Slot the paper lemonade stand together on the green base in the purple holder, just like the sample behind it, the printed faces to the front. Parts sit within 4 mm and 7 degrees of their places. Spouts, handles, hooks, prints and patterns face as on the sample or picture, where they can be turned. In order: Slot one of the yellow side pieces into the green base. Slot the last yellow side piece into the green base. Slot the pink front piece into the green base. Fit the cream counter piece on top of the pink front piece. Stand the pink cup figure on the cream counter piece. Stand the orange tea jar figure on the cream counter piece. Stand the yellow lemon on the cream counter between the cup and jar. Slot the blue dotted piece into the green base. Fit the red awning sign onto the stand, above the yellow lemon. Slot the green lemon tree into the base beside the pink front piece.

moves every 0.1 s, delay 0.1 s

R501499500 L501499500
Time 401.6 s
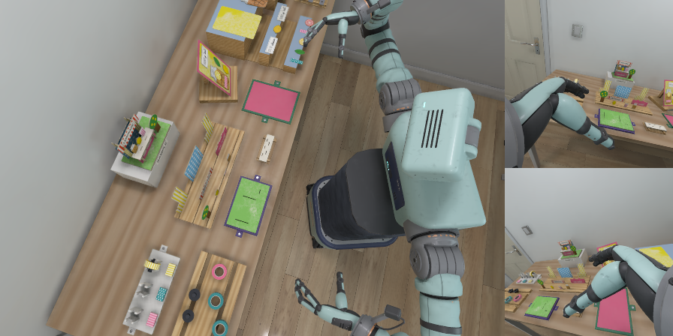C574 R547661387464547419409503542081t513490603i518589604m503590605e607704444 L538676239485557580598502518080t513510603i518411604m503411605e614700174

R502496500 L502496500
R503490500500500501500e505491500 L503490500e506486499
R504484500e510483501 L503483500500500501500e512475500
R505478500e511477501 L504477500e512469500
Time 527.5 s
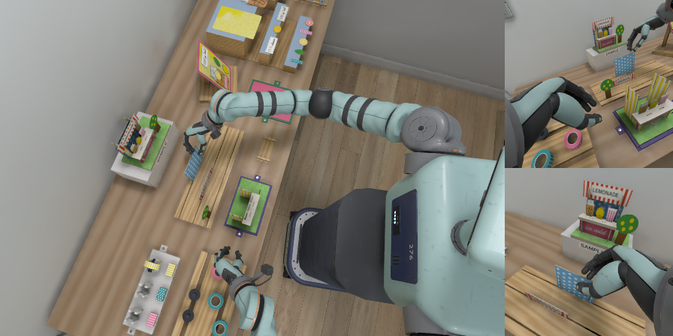C574 R452713332492582443405512529015t513525604i518554605m504553605e552689361 L485707253516583553596500471015t513474605i518447606m503447606e526665156

R493502499 L492504473508501497500
L495502485504501498500
L498500494502501499500
hold
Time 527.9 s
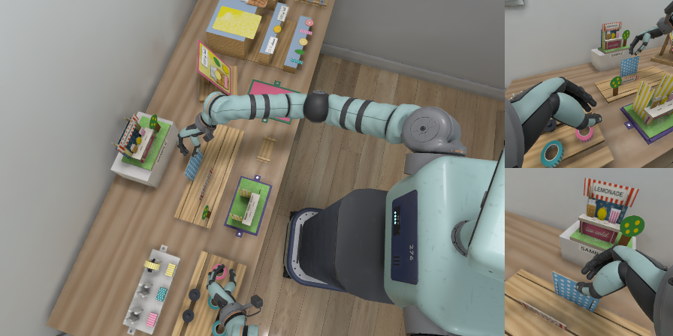C574 R449715331492582444405511530015t513525604i518554605m504553605e548687358 L481709242520577561595500470015t513474605i518447606m503447606e533659147

hold
hold
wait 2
R502499501 L502499502
R502499502
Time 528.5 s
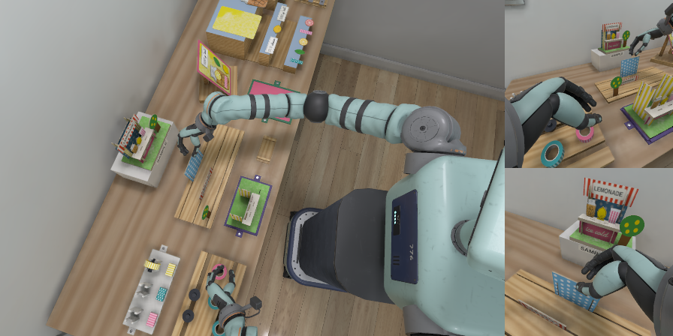C574 R449715331492582444405511530015t513525604i518554605m504553605e548687358 L481709242520576561595500470015t513474605i518447606m503447606e533659147

hold
hold
hold
R501502497
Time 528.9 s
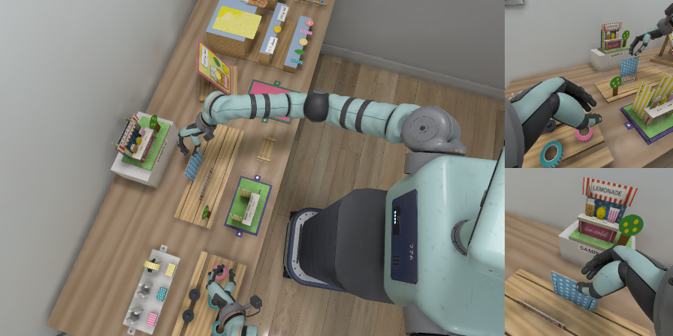C574 R449715332492582444405511530015t513525604i518554605m504553605e548687358 L481709243520576561595500469015t513474605i518447606m503447606e533659147

R500506493
R499510489500500499500
R499513487
R499512489
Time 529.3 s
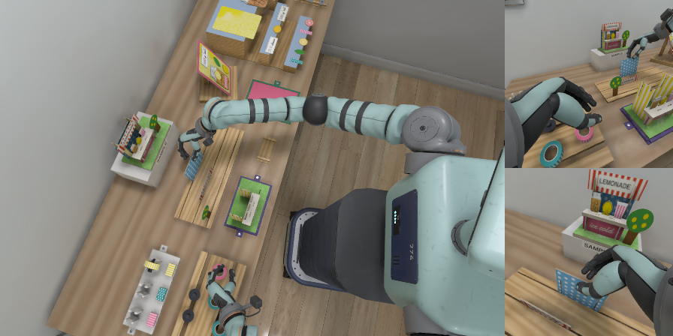C574 R448719328492582444405512530015t513525604i518554605m504553605e548688356 L481709243520577561595500469015t513474605i518447606m503447606e533659147

R500508492
R501503496
L502498501
hold
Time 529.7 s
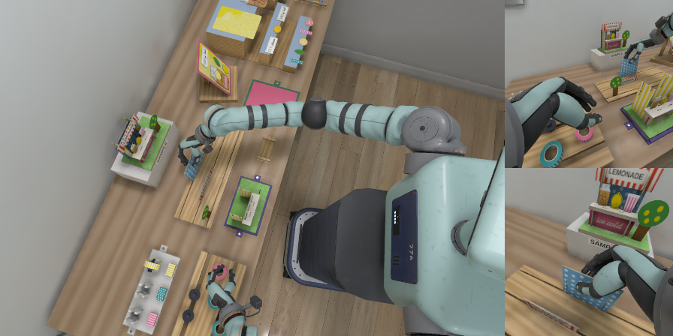C574 R448722325492582444405512530015t513525604i518554605m504553605e547690353 L481709243520576561595500469015t513474605i518447606m503447606e533659147

Rt500502500i500498500m500498500
Rt500504500i500495500m500495500
hold
Rt500504500i500495500m500495500
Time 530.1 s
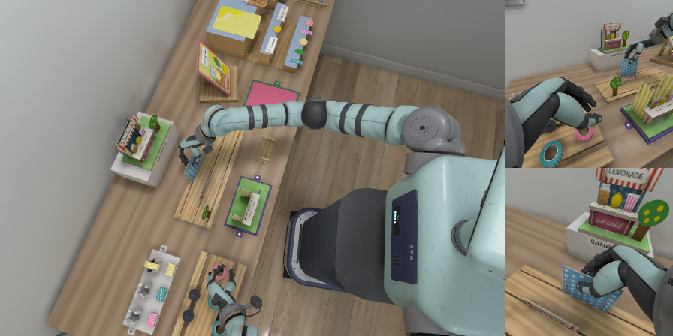C574 R448722325492582444405512530012t513527604i518552605m504551605e547690353 L481709243520576561595500469015t513474605i518447606m503447606e533659147

Rt500504500i500495500m500495500
Ri500495500m500495500
Rt500504500i500494500m500495500
Rt500504500
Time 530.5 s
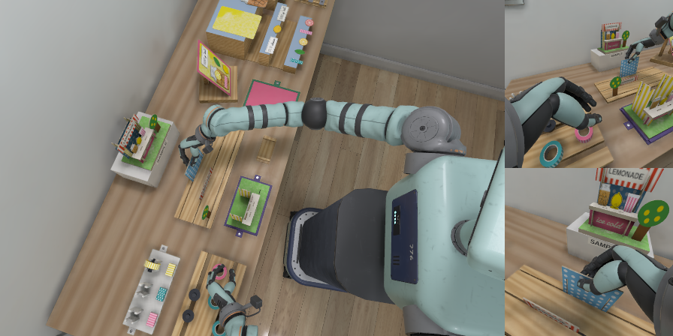C574 R448722325492582444405512530001t513531604i518545606m504545605e547690353 L481709243520576561595500469015t513474605i518447606m503447606e533659147

Rt500502499i499498499m500500499
Rt500504498i499498498m500500499
R501498500i499499499
R501493501i500500499
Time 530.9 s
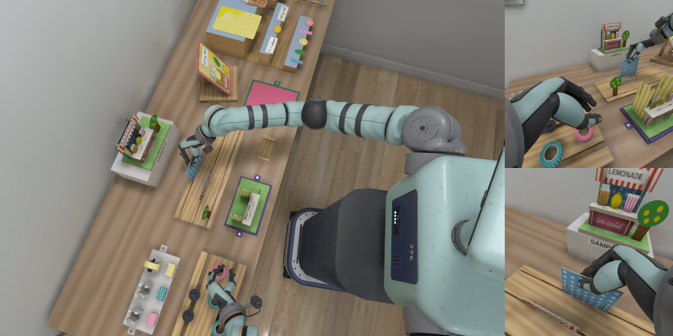C574 R448722325492582444405512530000t513531604i517542605m504544605e547690353 L481709243520576561595500469015t513474605i518447606m503447606e533659147

R500488501t500504499
R500485501
R500485501
R500490500
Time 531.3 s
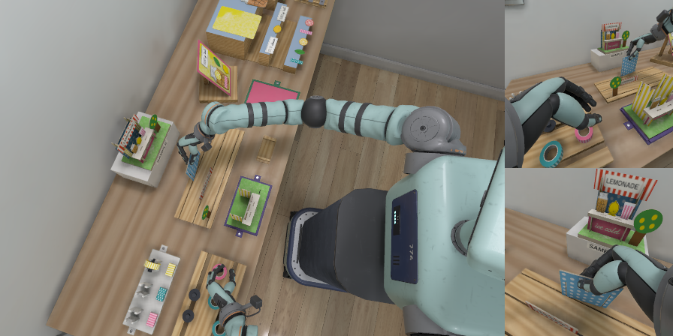C574 R448718325492582444405512530000t512531604i517541605m504544605e547689354 L481709243520576561595500469015t513474605i518447606m503447606e533659147

hold
R501498500t501505499i500502500
hold
R502498500
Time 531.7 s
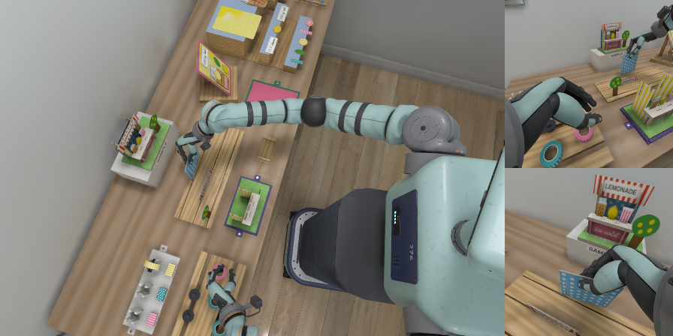C574 R447716325492582444405512530000t512531604i517542605m504544605e546688354 L481709243520576561595500469015t513474605i518447606m503447606e533659147

R505496497
R510493493
R516488487500501501500
R522481481500502501500
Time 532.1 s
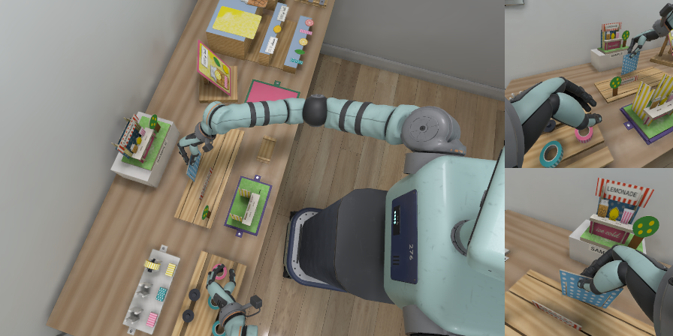C574 R450715323492582444405511530000t512531605i517542605m504545605e547688355 L481709243520576561595500469015t513474605i518447606m503447606e533659147

R526474478501503501500
R527470477501503501500
R527467476500503501500
R527466476500503501500
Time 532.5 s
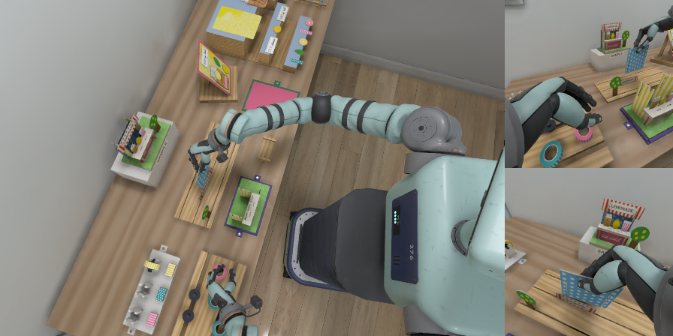C574 R461704313487583445407509535000t512531605i517542605m504545605e552691359 L481709243520576561595500469015t513474605i518447606m503447606e533659147

R527466476500503501500
R528468474500504501500
R531473472501504500500
R532480471501503500500
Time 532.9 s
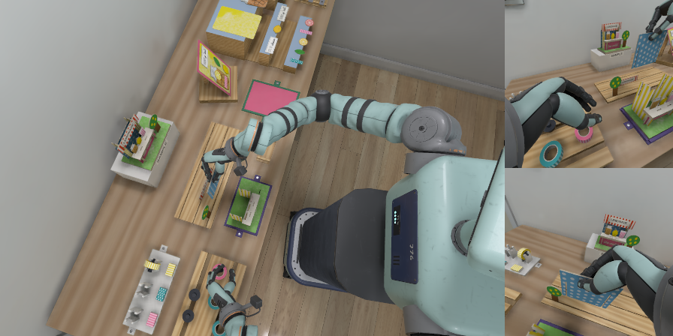C574 R472690302482583447409507541000t512531605i517542605m504545605e551690360 L481709243520576561595500469015t513474605i518447606m503447606e533659147

R531490473500502501500
R527500476500501501500
R519505484500501500500
R510506491
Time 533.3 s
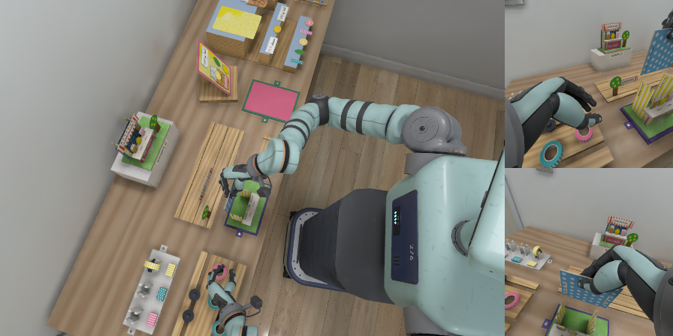C574 R484688291479583448410505544000t512531605i517542605m504545605e550690357 L481709243520576561595500469015t513474605i518447606m503447606e533659147

R505504497
hold
hold
R501498500t502504498m500498499
hold
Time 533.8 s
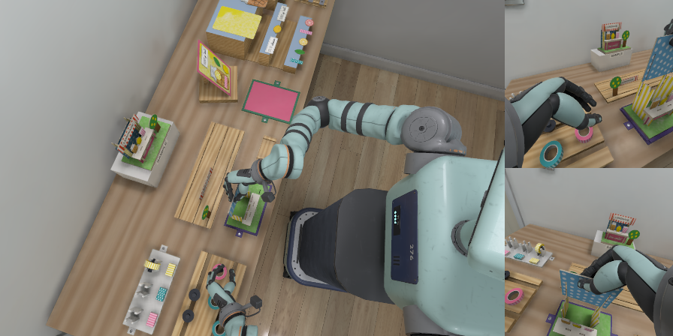C574 R486690290479583448410505544000t512531605i517542605m504545605e550692356 L481709243520576561595500469015t513474605i518447606m503447606e533659147

R501500500
R501503501500499501500
R501504501
R502504501500499501500
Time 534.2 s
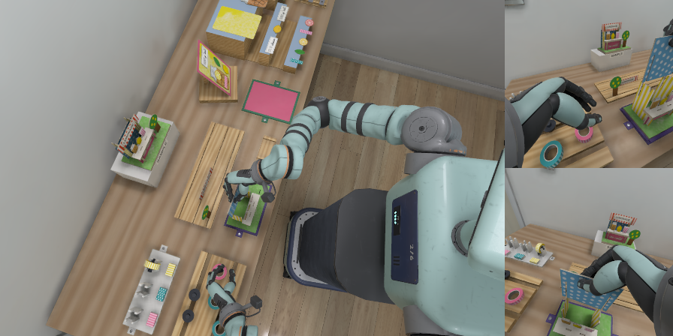C574 R486690290480583448410505543000t513531604i517542605m504544605e551693356 L481709243520576561595500469015t513474605i518447606m503447606e533659147

R502504501
R501503501
R501502500
R501502500
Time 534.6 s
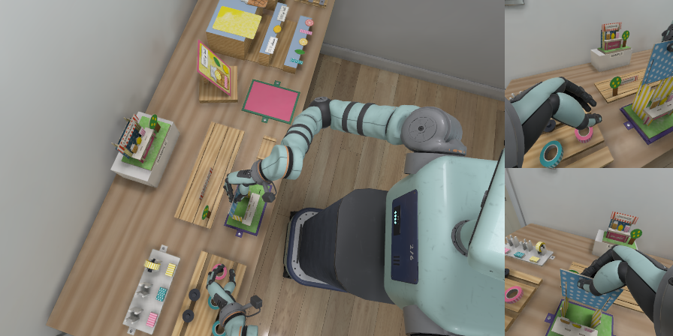C574 R486692290479583448410504543000t513531604i517542605m504544605e553694356 L481709243520576561595500469015t513474605i518447606m503447606e533659147

R501502500
R501501501
hold
hold
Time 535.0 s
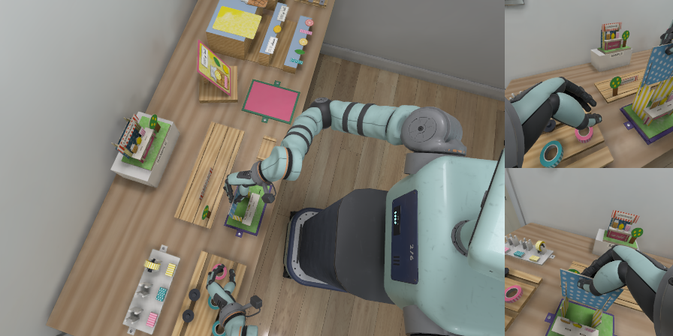C574 R486694290479583448410504543000t513531604i517542605m504544605e553695356 L481709243520576561595500469015t513474605i518447606m503447606e533659147

R502499500
hold
hold
hold
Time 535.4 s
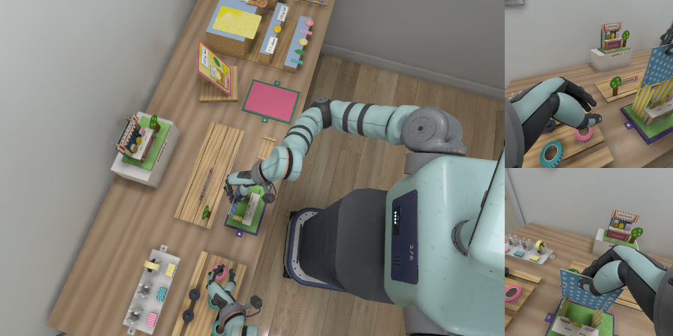C574 R486694290479583448410504543000t513531604i517542605m504544605e553695356 L481709243520576561595500469015t513474605i518447606m503447606e533659147

hold
hold
hold
hold
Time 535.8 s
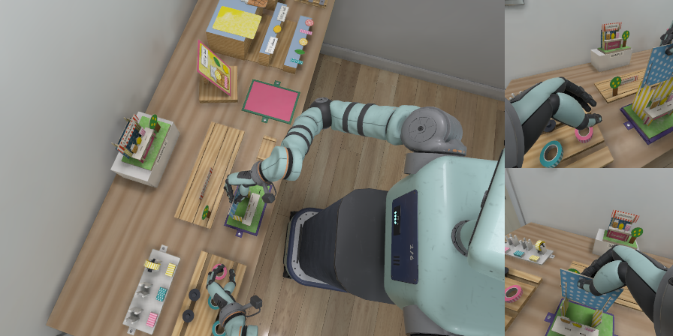C574 R486694290479583448410504543000t513531604i517542605m504544605e553695356 L481709243520576561595500469015t513474605i518447606m503447606e533659147

R501506501500499502500
R501514501501498503500
R501516501501498503500
R502515500500498503500
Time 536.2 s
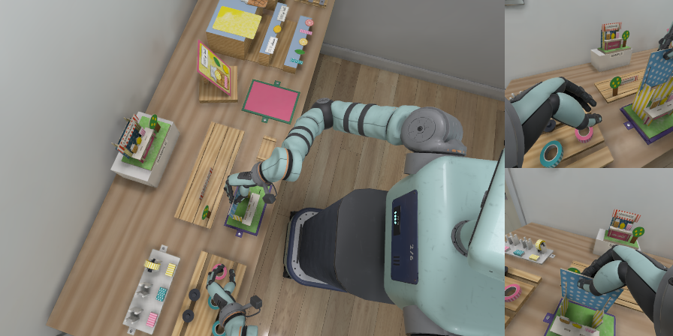C574 R486697290478583448409503542000t513531604i517542605m504544605e556697357 L481709243520576561595500469015t513474605i518447606m503447606e533659147

R502510500500498502500
R501504501
R501502501
R501502500
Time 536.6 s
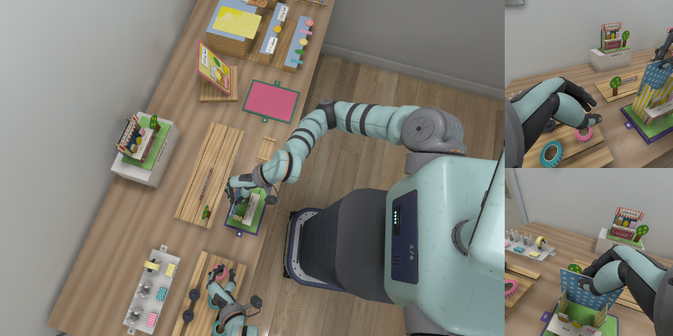C574 R486703290477582448408499539000t513531604i517542606m504544605e559699358 L481709243520576561595500469015t513474605i518447606m503447606e533659147

R501502500
R501502500
R501502501
hold
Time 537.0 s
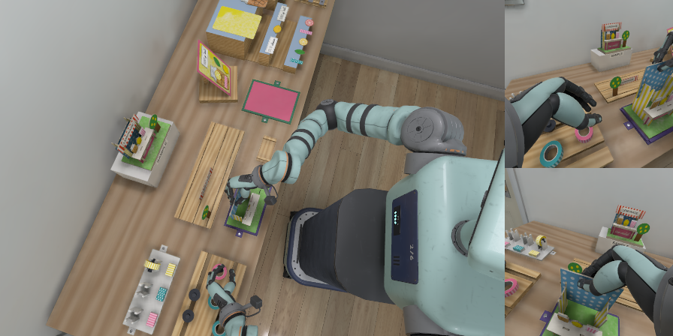C574 R486704290477582448408499539000t513531604i517543606m504544605e560700358 L481709243520576561595500469015t513474605i518447606m503447606e533659147

R502499500
R502499500
hold
hold
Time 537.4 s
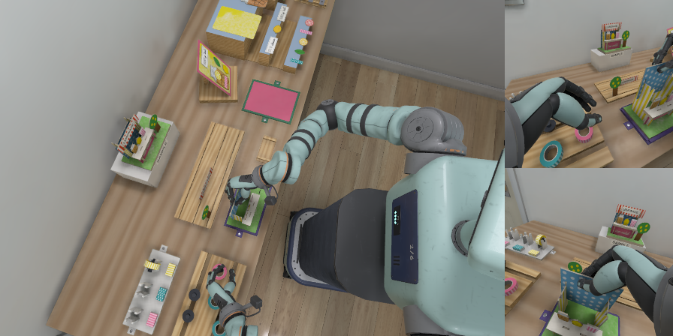C574 R486705290477582448408499539000t513531604i517543606m504544605e560700358 L481709243520576561595500469015t513474605i518447606m503447606e533659147

hold
Rt500504499i500500499m499500500
hold
hold
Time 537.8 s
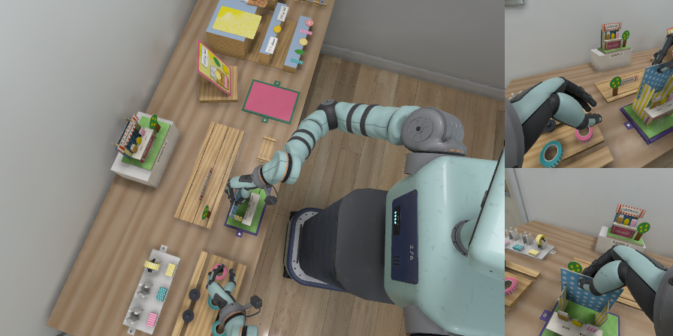C574 R486705290477582448408499539000t513531604i517543606m504544605e560700358 L481709243520576561595500469015t513474605i518447606m503447606e533659147

R501501500500500501500
R501505500500499502500
R501508500501498503500
R502510501501499503500
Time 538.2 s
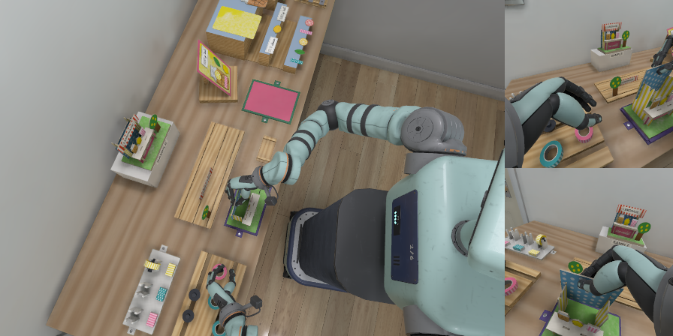C574 R486706290477582448408498538000t512531604i517542605m503544605e561701358 L481709243520576561595500469015t513474605i518447606m503447606e533659147

R502513501500499503500
R501516500
R501520500
R501521501
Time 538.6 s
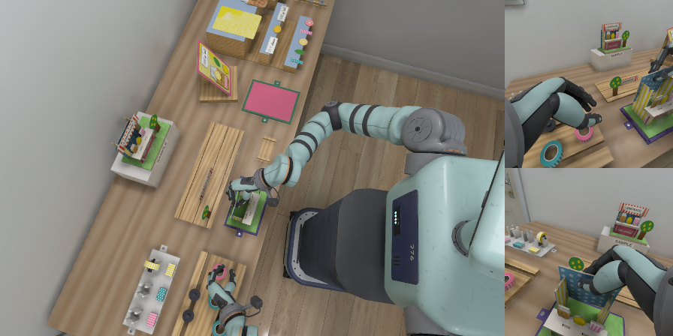C574 R486711290474582448407494537000t513531604i517542605m503544605e565703358 L481709242520576561595500469015t513474605i518447606m503447606e533659147

R501516501
R502510501
Rt498504499m501499499
R501502501
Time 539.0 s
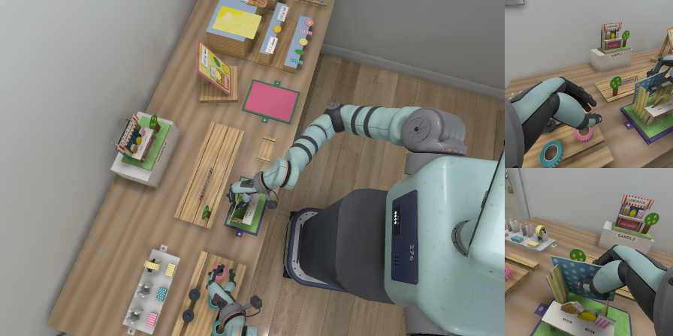C574 R486719290474581448407494537000t514531604i517542605m503544605e568705358 L481709243520576561595500469015t513474605i518447606m503447606e533659147

R501501501
hold
hold
hold
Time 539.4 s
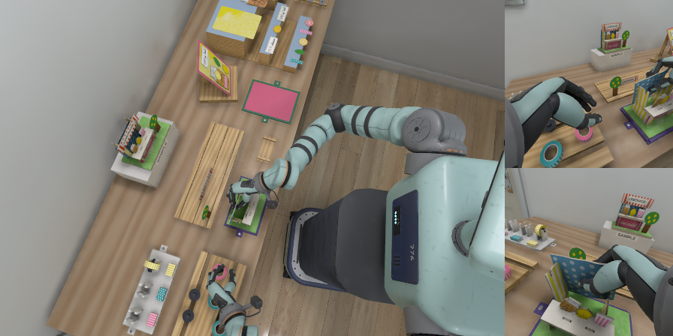C574 R486719290474581448407494537000t513531604i517542605m504544604e568705358 L481709242520576561595500469015t513474605i518447606m503447606e533659147

hold
hold
hold
hold
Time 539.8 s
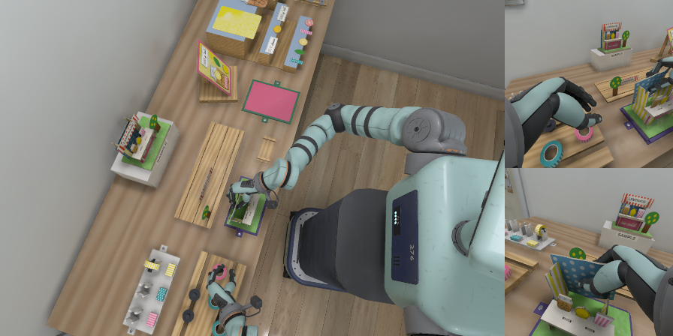C574 R486719290474581448407494537000t513531604i517542605m504544604e568705358 L481709243520576561595500469015t513474605i518447606m503447606e533659147

hold
R502499502
R502498502
R502497503
R502496504
R502495504
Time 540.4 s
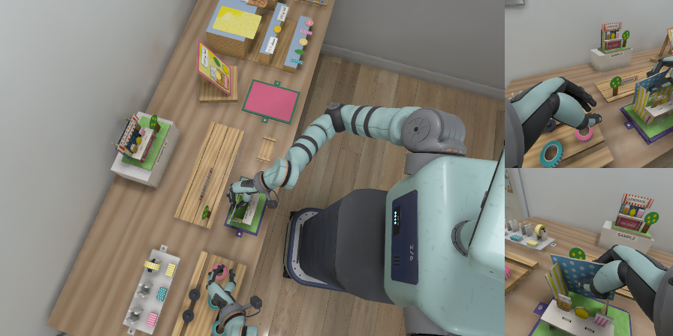C574 R486719290474581448407494537000t512531604i517542606m504544604e568705358 L481709242520576561595500469015t513474605i518447606m503447606e533659147

R502495504
R502495504
R502495503
R502496503
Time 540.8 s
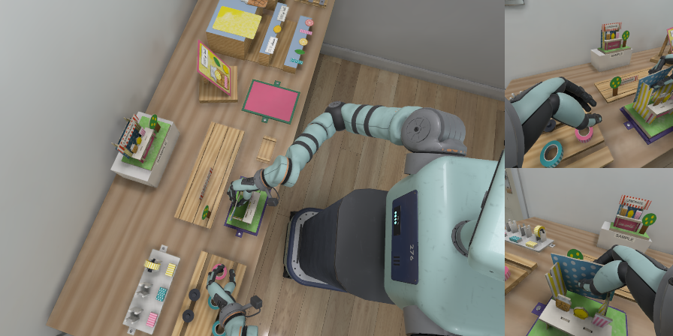C574 R487718291474581448407494537000t512531604i517542605m504544604e568705359 L481709242520576561595500469015t513474605i518447606m503447606e533659147

hold
R501498501
R501498501
hold
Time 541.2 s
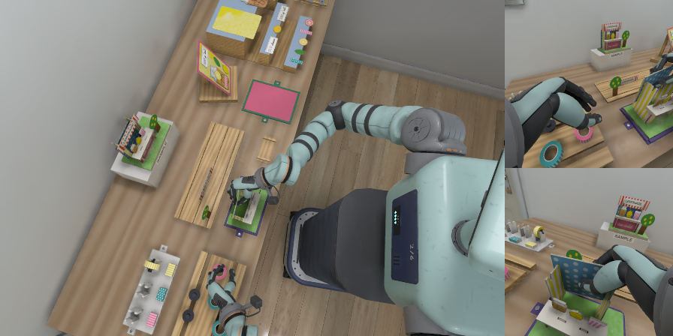C574 R487717292474581448407494537000t512531604i517542605m504545605e568704360 L481709243520576561595500469015t513474605i518447606m503447606e533659147

hold
hold
hold
hold
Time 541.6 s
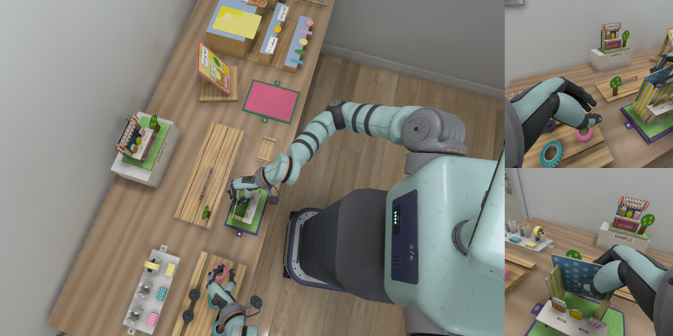C574 R487717292474581448407494537000t512531604i517542606m504545605e568704360 L481709243520576561595500469015t513474605i518447606m503447606e533659147

hold
hold
R502499500500502500500
R502499500499503500500
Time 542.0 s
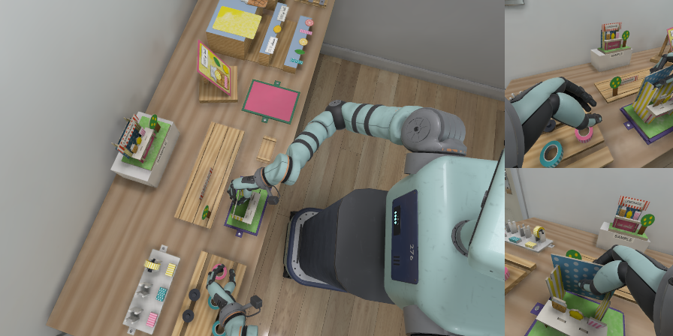C574 R487717292474581448407494537000t512531604i517542606m504545605e568704360 L481709243520576561595500469015t513474605i518447606m503447606e533659147

R502500500497502500500
R502500500497501500500
R501500501497501500500
R501500501497500499500
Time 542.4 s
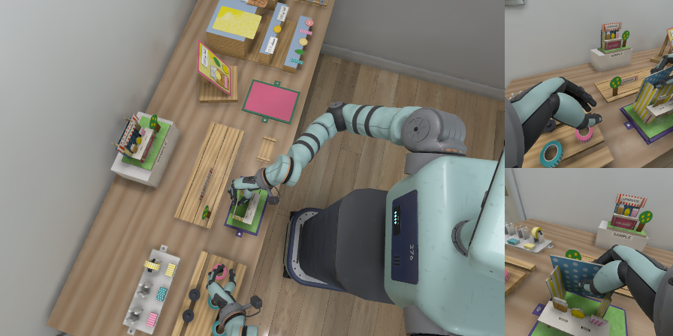C574 R487717292473580446408496540000t512531604i517542606m504545605e569706359 L481709243520576561595500469015t513474605i518447606m503447606e533659147

R501501501498500499500
R501501500498501499500t501504499i500501499m500499500
R501500500498501499500
R501500500
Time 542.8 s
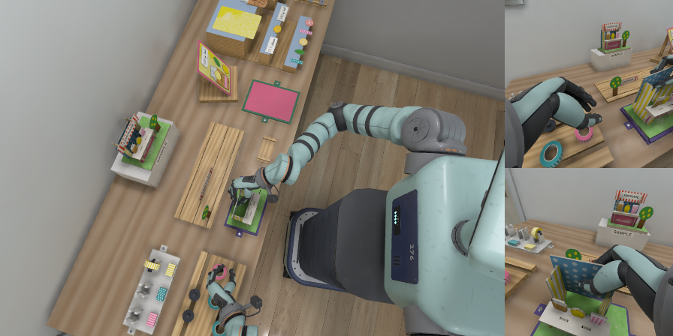C574 R487718292473578444409499541000t512531604i517543606m504545605e570706359 L481709243520576561595500469015t513474605i518447606m503447606e533659147

R501499500499500499500
hold
hold
hold
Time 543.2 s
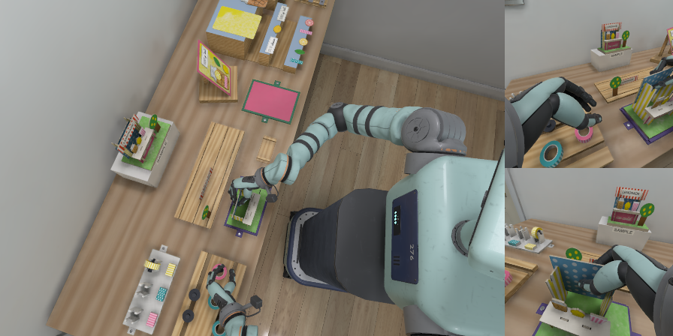C574 R487718292474578442409500541000t512531604i517542605m504545605e570706359 L481709243520576561595500469015t513474605i518447606m503447606e533659147

hold
R501500500501501499500
R501501500502501498500
R501501500502501498500
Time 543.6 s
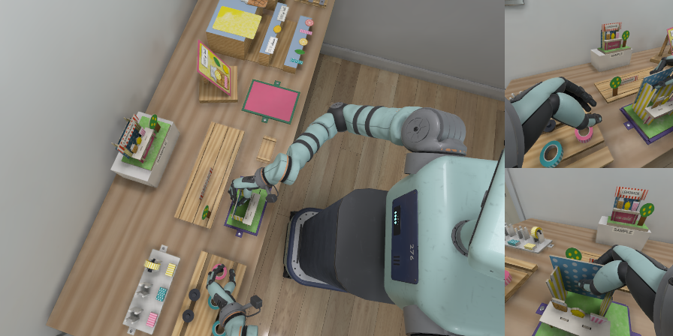C574 R487718292475578443409501542000t512531604i517542605m504545605e570706358 L481709243520576561595500469015t513474605i518447606m503447606e533659147

R501501501501501498500
R501501501501501498500
R501500500502501498500
hold
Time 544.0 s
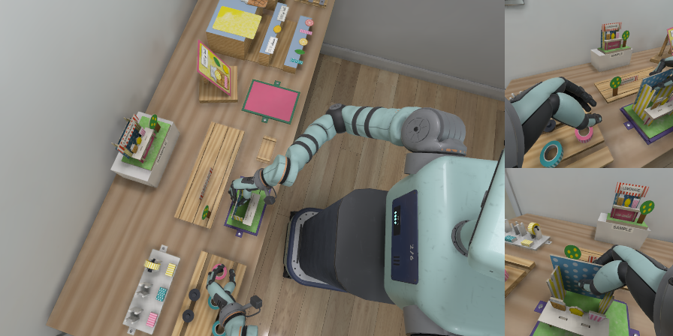C574 R487719292476580445410503543000t512531604i517542605m504545605e569706357 L481709243520576561595500469015t513474605i518447606m503447606e533659147

hold
R501499501
hold
hold
